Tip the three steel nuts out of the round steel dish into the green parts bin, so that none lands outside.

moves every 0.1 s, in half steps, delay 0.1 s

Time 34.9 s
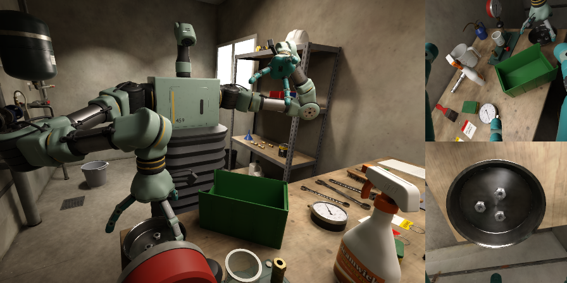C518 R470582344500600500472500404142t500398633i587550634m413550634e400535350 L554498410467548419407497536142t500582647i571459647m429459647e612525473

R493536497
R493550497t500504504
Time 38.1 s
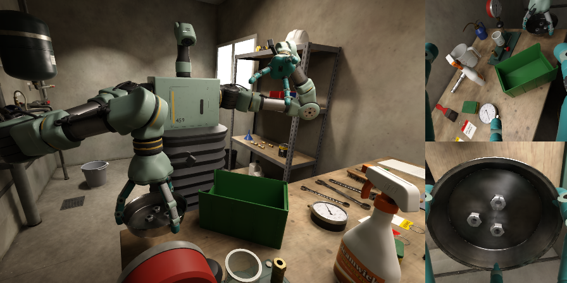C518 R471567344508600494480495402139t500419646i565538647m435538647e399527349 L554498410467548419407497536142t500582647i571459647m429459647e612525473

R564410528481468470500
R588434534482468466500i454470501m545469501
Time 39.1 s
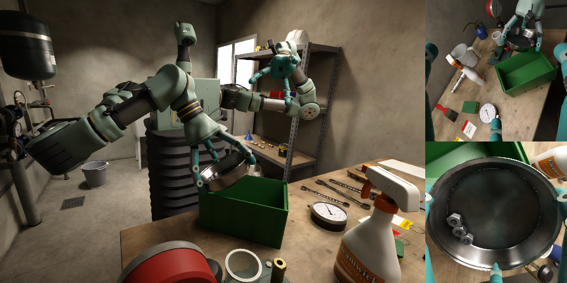C518 R515550358557581488514476404139t500418646i565537647m435537647e424536347 L554498410467548419407497536142t500582647i571459647m429459647e612525473

R626478542488472464500
R622478541488472464500
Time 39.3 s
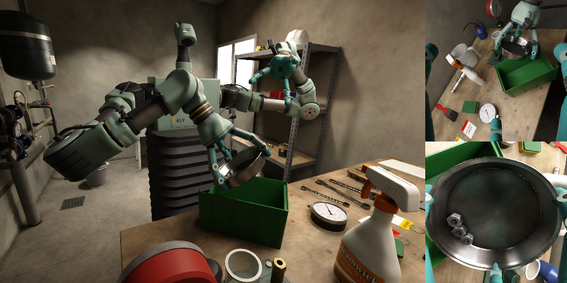C518 R526548362565575490519471406139t500418646i565537647m435537647e431540348 L554498410467548419407497536142t500582647i571459647m429459647e612524473

R617478541488472464500i456469501
R605480535490476467500
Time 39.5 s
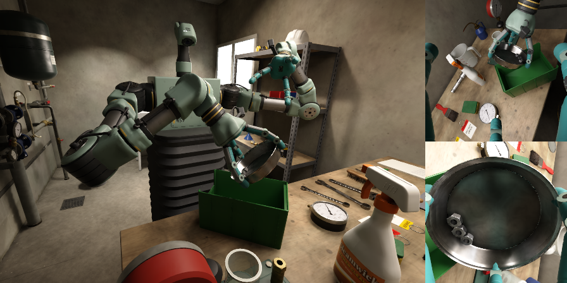C518 R536547365573568493523466409139t500418646i565537647m435537647e437544350 L554498410467548419407497536142t500582647i571459647m429459647e612525473

R587482530491480472500e560542527
R562486523494486480500
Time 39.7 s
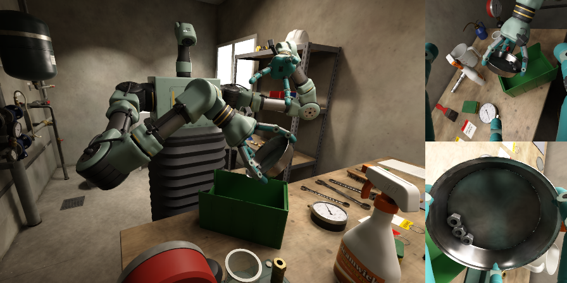C518 R545545368579562496526462411139t500418646i565537647m435537647e442547352 L554498410467548419407497536142t500582647i571459647m429459647e612524473

hold
R512492507
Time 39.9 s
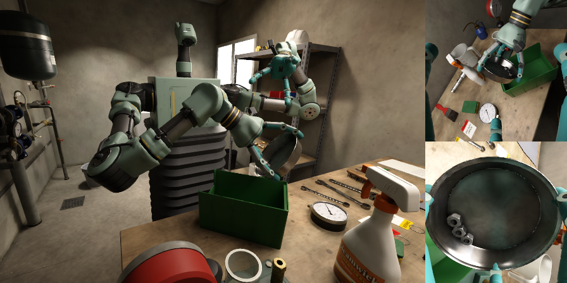C518 R549545369581558498527460412139t500418646i565537647m435537647e445549354 L554498410467548419407497536142t500582647i571459647m429459647e612524473

R501494503499498497500i457468501m545469501
hold
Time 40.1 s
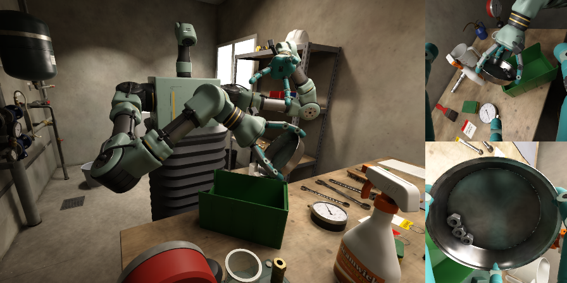C518 R549544370582558498527459413139t500417646i565537647m435537647e446549354 L554498410467548419407497536142t500582647i571459647m429459647e612524473

hold
hold
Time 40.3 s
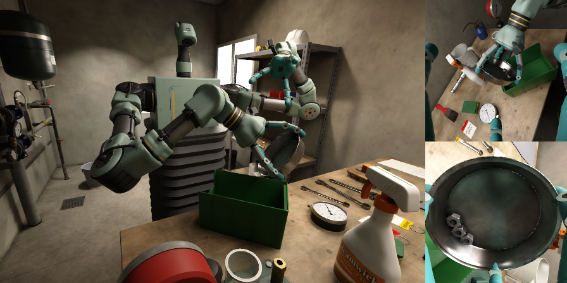C518 R549544370582558498527459413139t500417645i565536647m435537647e446549354 L554498410467548419407497536142t500582647i571459647m429459647e612524473

Re489482491
Re478458480
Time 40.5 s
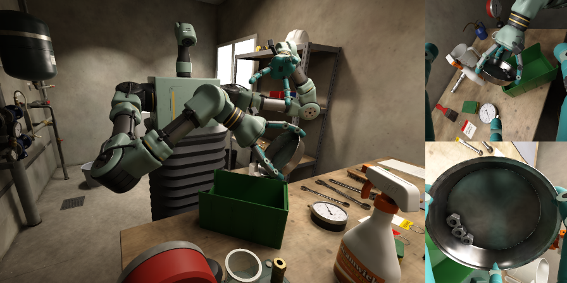C518 R550544370582558498527459413139t500417645i565536647m435536647e445549354 L554498410467548419407497536142t500582647i571459647m429459647e612524473

Re469436471
Re465428469
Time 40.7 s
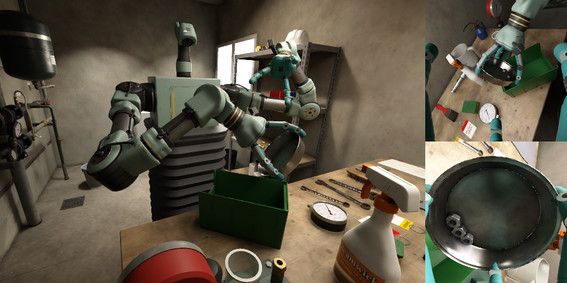C518 R550544370582558498527459413139t500417645i565536647m435536647e443544352 L554498410467548419407497536142t500582647i571459647m429459647e612524473

Re471420472
Ri458469501m544470501e471426476
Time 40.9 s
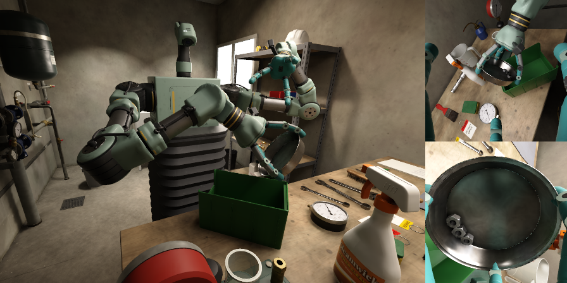C518 R550544370582557498527459413139t500417645i565536647m435536647e441538349 L554498410467548419407497536142t500582647i571459647m429459647e612524473

hold
hold
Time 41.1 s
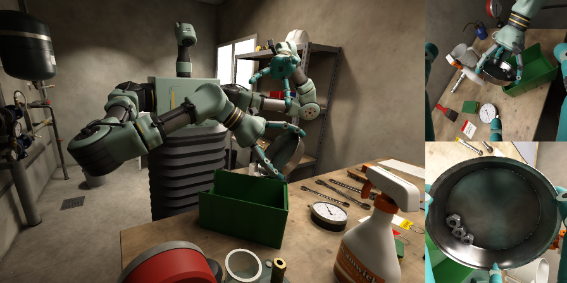C518 R550544370582557498527459413139t500417645i565536647m435536647e439533348 L554498410467548419407497536142t500582647i571459647m429459647e612524473

hold
hold
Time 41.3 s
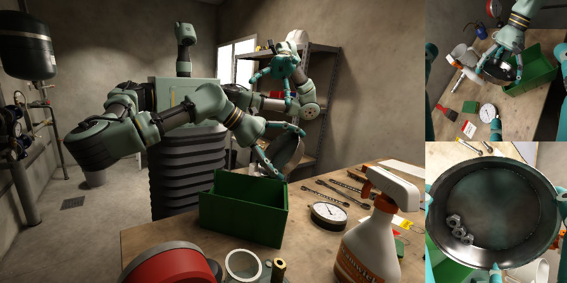C518 R549544370582558498527459413139t500417645i565536647m435536647e439532347 L554498410467548419407497536142t500582647i571459647m429459647e612524473

hold
R488498501499500487500t500540506m543469501
R482498501500500476500
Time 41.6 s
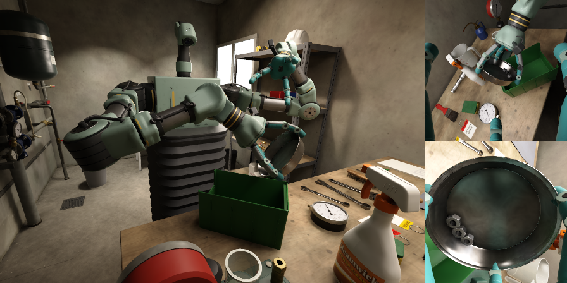C518 R549544370582557498527459413139t500417645i565536647m435536647e438532348 L554498410467548419407497536142t500582647i571459647m429459647e612524473

R475500502498500464500
R472500503499500458500
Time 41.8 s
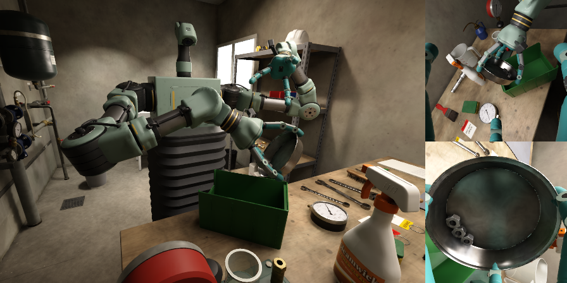C518 R548544370587549498523457413139t500417645i565536647m435536647e434538348 L554498410467548419407497536142t500582647i571459647m429459647e612524473

R471500502498500455500
R471500502498500455500
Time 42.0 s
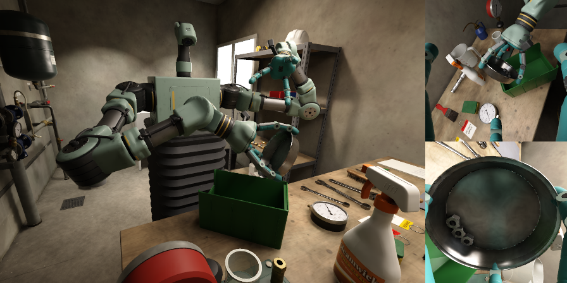C518 R546544370592539498517454413139t500417645i565536648m434536647e429546350 L554498410467548419407497536142t500582647i571459647m429459647e612524473

R471498502498500455500i459468501m543470501
R470498504500500456500
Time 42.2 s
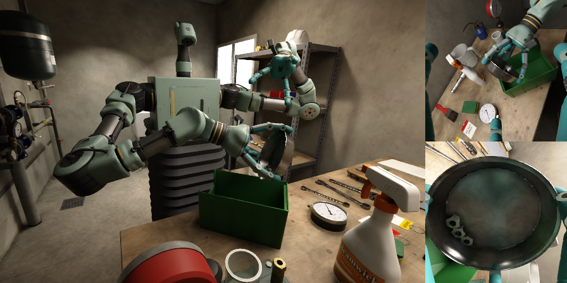C518 R544544369596527498512452413139t500417645i565536648m434536647e425554353 L554498410467548419407497536142t500582647i571459647m429459647e612525473

R470498504500500456500
R468498503498500455500e457604568
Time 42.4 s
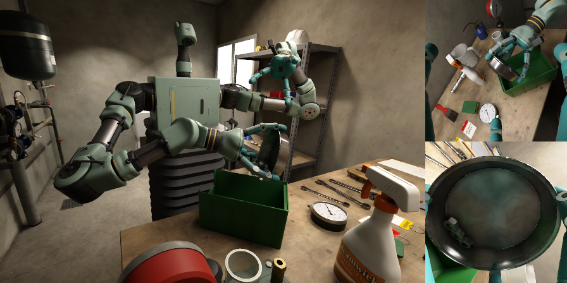C518 R542544370599516498506451413139t500416645i565536648m435536647e420562357 L554498410467548419407497536142t500582647i571459647m429459647e612525473

R468500503498500455500e464604576
R468500503500500456500e470598578
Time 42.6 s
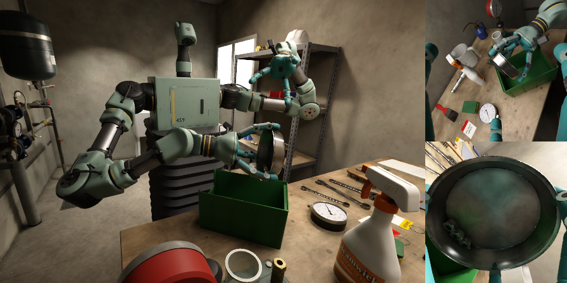C518 R540544370600504498500450413139t500416645i565535648m435536647e417570363 L554498410467548419407497536142t500582647i571459647m429459647e612525473

R471500502500500461500e477580571
R476500500499502467500t500541506i460469501m541470501e482560560
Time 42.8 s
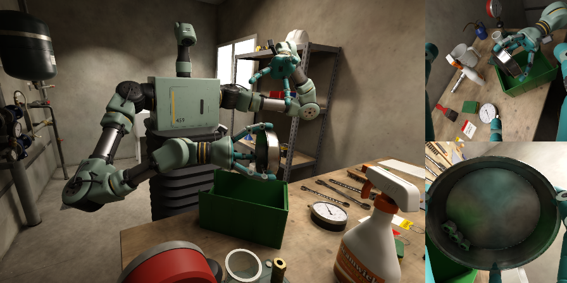C518 R538544370600492498495451413139t500416645i565535648m435536647e415577369 L554498410467548419407497536142t500582647i571459647m429459647e612525473

R482498501499502478500e489538539
Re496518520
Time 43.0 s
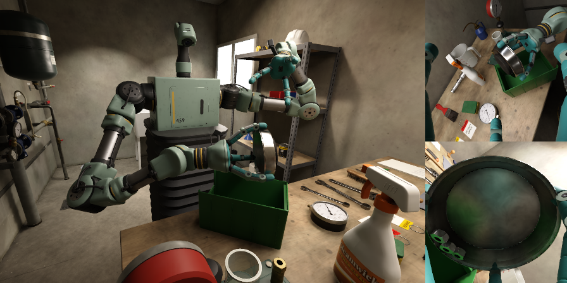C518 R536544370599485498490451413139t500416645i565535648m435535647e414581373 L554498410467548419407497536142t500582647i571459647m429459647e612525473

hold
hold
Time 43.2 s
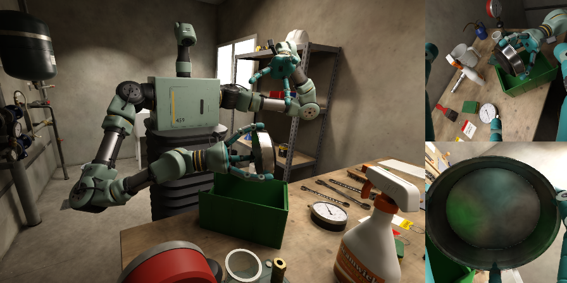C518 R536544370598483498489451414138t500416645i565535648m435535647e413582374 L554498410467548419407497536142t500582647i571459647m429459647e612525473

hold
hold
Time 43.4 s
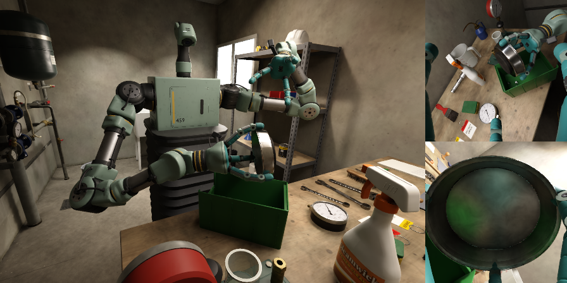C518 R536544370598483497489451414138t500416645i565535648m435535647e413582375 L554498410467548419407497536142t500582647i571459647m429459647e612525473

hold
hold
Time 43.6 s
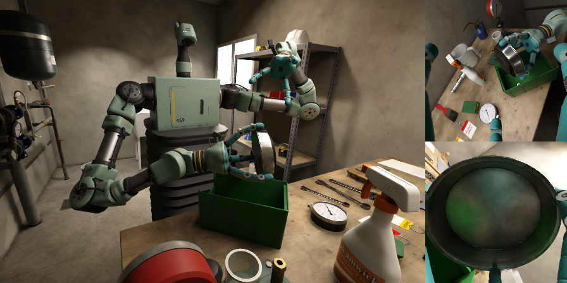C518 R536544370598483497489451414138t500416645i565535648m435535647e413582375 L554498410467548419407497536142t500582647i571459647m429459647e612525473

hold
Rt500542506i461469501m540470501
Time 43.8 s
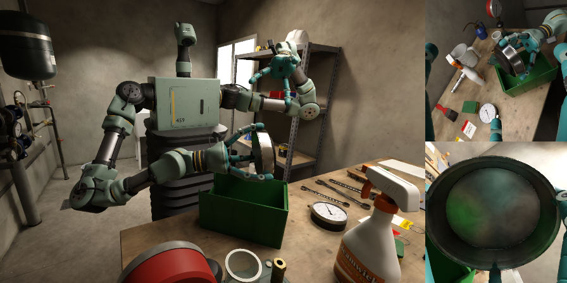C518 R536544370598483498489451413138t500416645i565535648m435535647e413582375 L554498410467548419407497536142t500582647i571459647m429459647e612525473

R502496501500500504500
R508494501501500513500e518492488
R514490502499500526500e532482477
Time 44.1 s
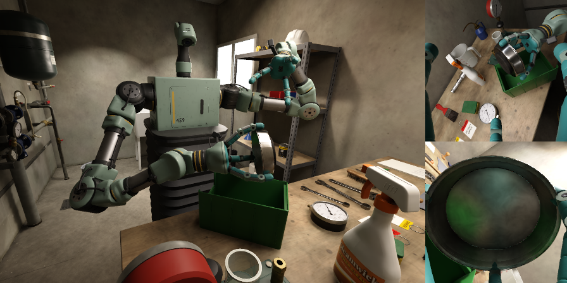C518 R536544370599484497490451413138t500416645i565535648m435535647e414582374 L554498410467548419407497536142t500582647i571459647m429459647e612525473

R519488502500498535500e541466461
R523484502501498542500e547444442
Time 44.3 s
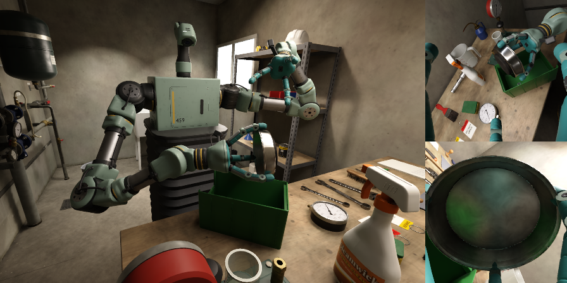C518 R538544370600491498494450413138t500416645i565535648m435535647e417580372 L554498410467548419407497536142t500582647i571459647m429459647e612525473

R525486502501500547500
R528484501500500548500
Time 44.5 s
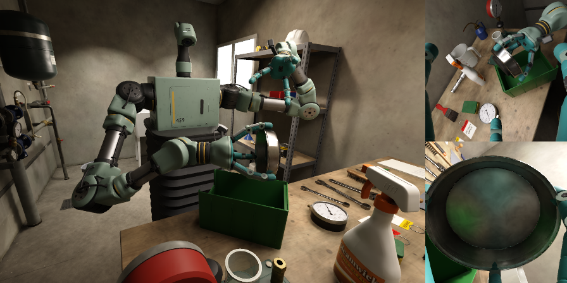C518 R540543370600503498500450413138t500416645i565535648m435535647e421575367 L554498410467548419407497536142t500582647i571459647m429459647e612525473

R526484501500500548500t500543506i462469501
R522486499502502549500e555380426
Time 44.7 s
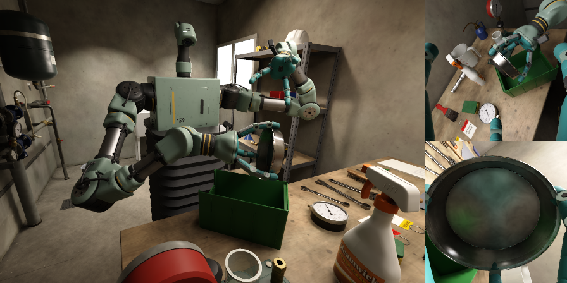C518 R542543370599517498507451413138t500416645i565535648m435535647e426567361 L554498410467548419407497536142t500582647i571459647m429459647e612525473

R516488498502502549500
R499490493505506548500
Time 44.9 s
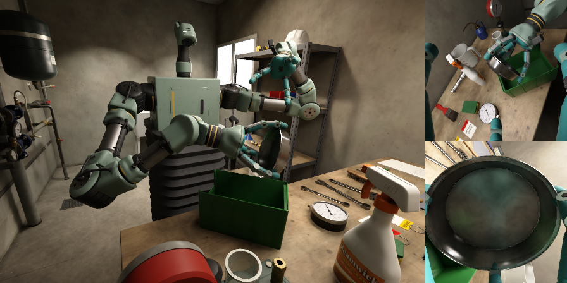C518 R544543370595530498513452413138t500416645i565535647m435535647e430558355 L554498410467548419407497536142t500582647i571459647m429459647e612525473

R471496487508510547500
R438502477509516543500t500543507i463469502m539471502
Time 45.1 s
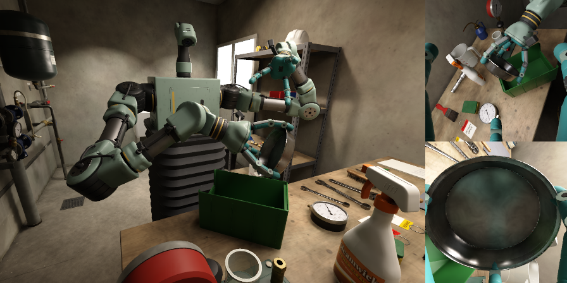C518 R545543369591542497518455412138t500416645i565535647m435535647e433549351 L554498410467548419407497536142t500582647i571459647m429459647e612525473

R408508470512520542500
R390512467513524541500
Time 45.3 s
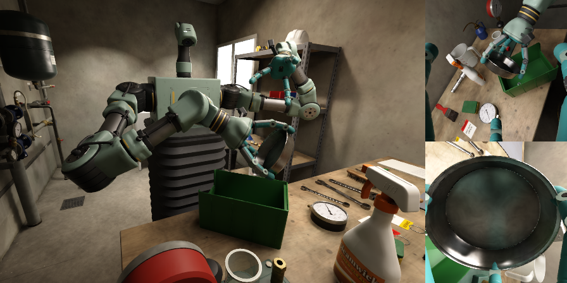C518 R540543367584553494519460410139t500416645i565535647m435535647e430542349 L555498410467548419407497536142t500582647i571459647m429459647e612524473

R380514464514526541500
R378516464513526539500e434444491
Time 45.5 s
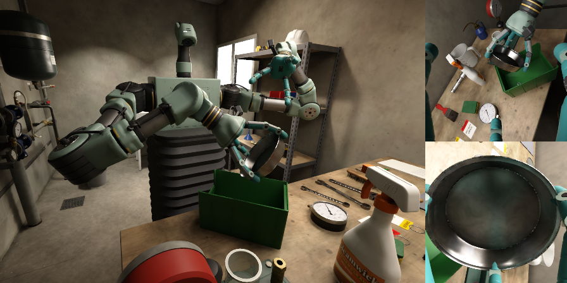C518 R531545364577563491518465408139t500416645i565535648m435535647e424536347 L554498410467548419407497536142t500582647i571459647m429459647e612524473

R378516464513526539500e434450495
R378518464513526539500
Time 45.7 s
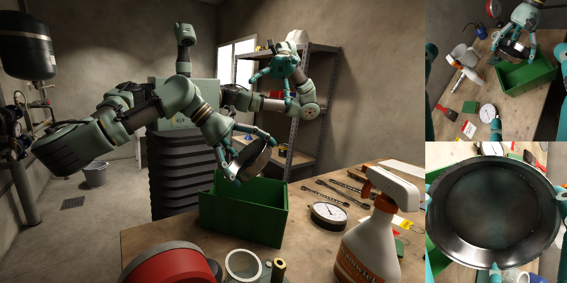C518 R521547361569571488514471406139t500416645i565535647m435535647e419532347 L554498410467548419407497536142t500582647i571459647m429459647e612525473

R379516462515526540500
R379518462514528541500t500544507i464469502m538470502
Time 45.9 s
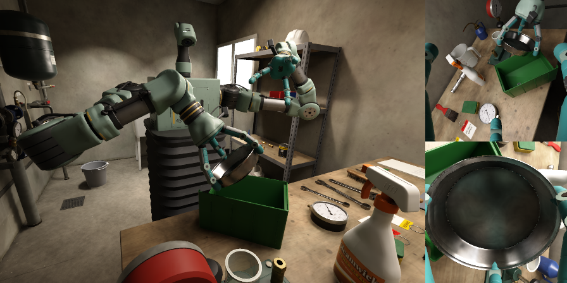C518 R512549358560579486510475404139t500416645i565535647m435535647e413528346 L554498410467548419407497536142t500582647i571459647m429459647e612525473

R379518462514528541500
R381518463513526541500
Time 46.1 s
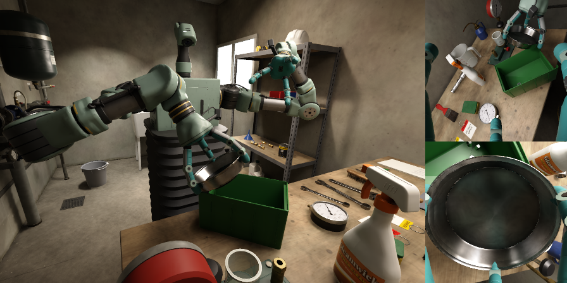C518 R502551354550586486506480402139t500416645i565535647m435535647e408524347 L554498410467548419407497536142t500582647i571459647m429459647e612525473

R381518463513526539500
R385522464513526539500
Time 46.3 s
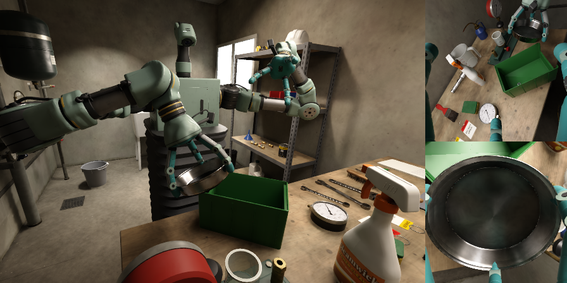C518 R492553351539591485501484401139t500416645i565535647m435535647e403521348 L554498410467548419407497536142t500582647i571459647m429459647e612525473

R391534465516528538500
R406556469517528536500e472498509
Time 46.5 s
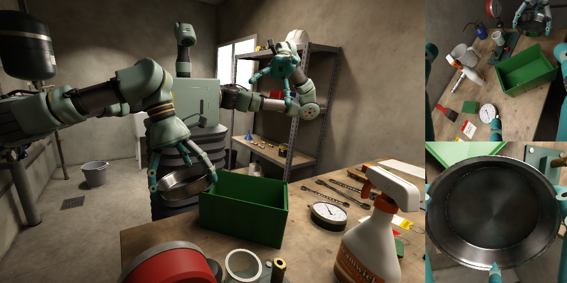C518 R483555348528595486495487401139t500416645i565535647m435535647e398518349 L554498410467548419407497536142t500582647i571459647m429459647e612525473

R428584475519528532500e491524505
R451606483518528530500e504546502
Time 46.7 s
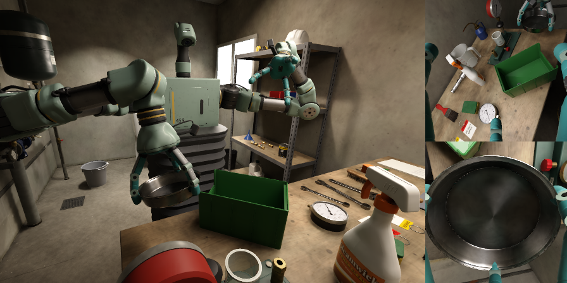C518 R475560345517598489488492401139t500416645i565535647m435535647e396519349 L554498410467548419407497536142t500582647i571459647m429459647e612525473

R470616489517524525500t500545507m537470502
R481610494513520519500
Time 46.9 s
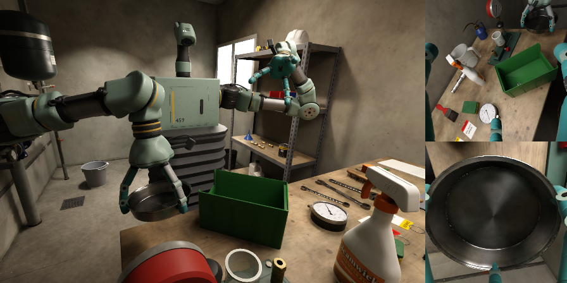C518 R471569344509599494481495402139t500416645i565535647m435535647e397524349 L554498410467548419407497536142t500582647i571459647m429459647e612525473

R488600497511516514500
R492588499508510508500
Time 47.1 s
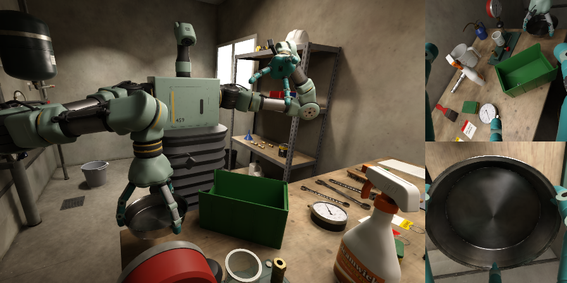C518 R470578343503600497476498403139t500416645i565535647m435535647e398528350 L554498409467548419407497536142t500582647i571459647m429459647e612525473

R496572500505506504500
R496558500
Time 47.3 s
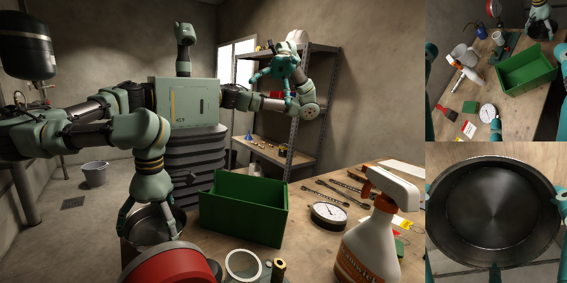C518 R469585343501600500473500404139t500416645i565535647m435535647e399531350 L554498410467548419407497536142t500582647i571459647m429459647e612525473

R497542501i465469502m536470502
R497528501
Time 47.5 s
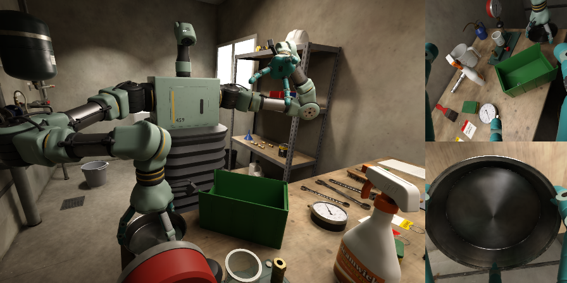C518 R469590343500600500472500404139t500416645i565535647m435535647e399533350 L554498410467548419407497536142t500582647i571459647m429459647e612525473

hold
hold
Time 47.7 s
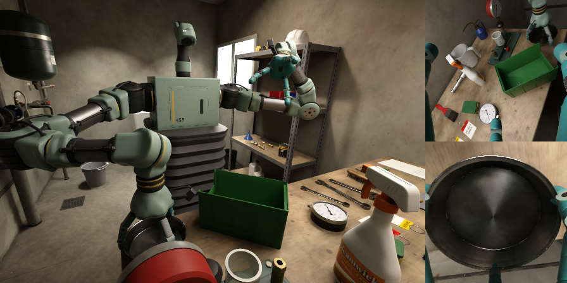C518 R469593343500600500472500404139t500416645i565535647m435535647e399534351 L554498410467548419407497536142t500582647i571459647m429459647e612525473

Rt500546506
hold
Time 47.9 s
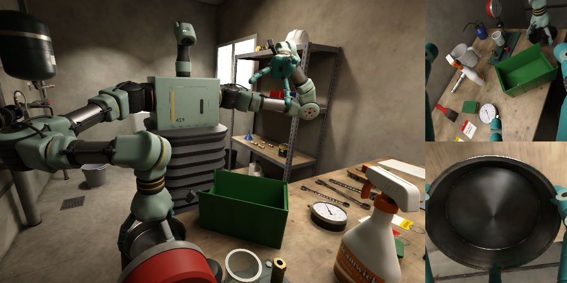C518 R469593343500600500472500404140t500416645i566536647m434536647e399535351 L554498410467548419407497536142t500582647i571459647m429459647e612525473

hold
R499496502t500525506i480484504m520484504
Rt500502501i498498501m502498501
Rt500499500i501500501m499500501
Rt500498500i501500501m499500501
Rt500498499i501500501m499500501
Rt500496498i505503498m495503498
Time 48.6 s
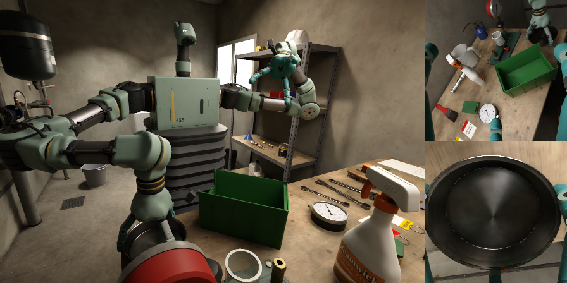C518 R469593343500600500472500404142t500412643i570538647m430538647e399535351 L554498410467548419407497536142t500582647i571459647m429459647e612525473

Rt500488492i514510491m486510491
Rt500482486i522515483m477515482
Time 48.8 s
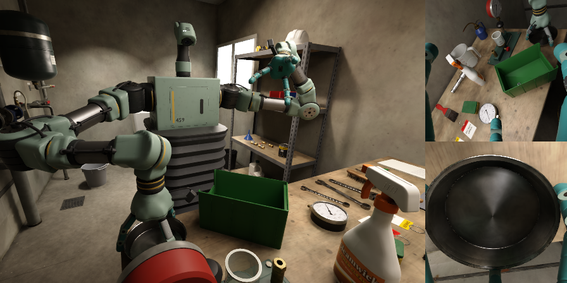C518 R469593343500600500472500404142t500407641i575541645m426541645e399534351 L554498410467548419407497536142t500582647i571459647m429459647e612525473

Rt500482485i522515483m478514483
R498494504t500490491i514509489m486509489
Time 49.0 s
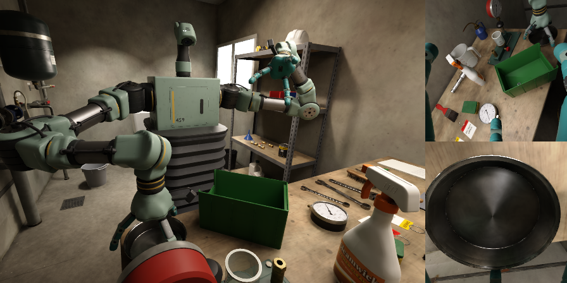C518 R469593343500600500472500404142t500394630i590551634m410551633e399534351 L554498410467548419407497536142t500582647i571459647m429459647e612525473

R498474504
R497452503
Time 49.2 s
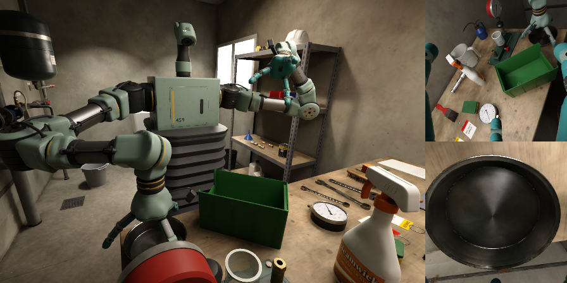C518 R469592343500600500472500404142t500390627i596555629m404555629e399534350 L554498410467548419407497536142t500582647i571459647m429459647e612525473

R495424502499500497500t500501500
R490404502498500495500
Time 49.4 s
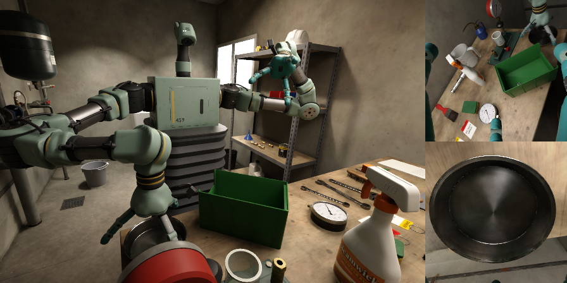C518 R469588343500600500472500404142t500390627i596555629m404555628e398531350 L554498410467548419407497536142t500582647i571459647m429459647e612525473

R481392504496500485500
R466390507496500474500e432468520
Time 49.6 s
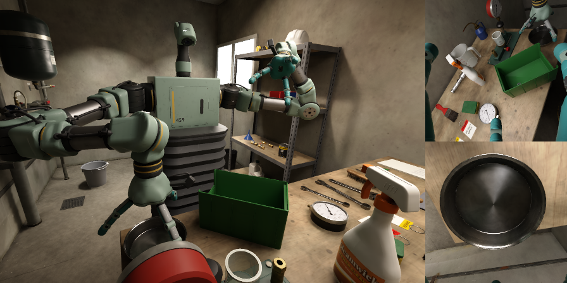C518 R468579343503600499472500404142t500392627i596555629m404555628e396527350 L554498410467548419407497536142t500582647i571459647m429459647e612525473

R455396508494500464500
R448406510494500458500
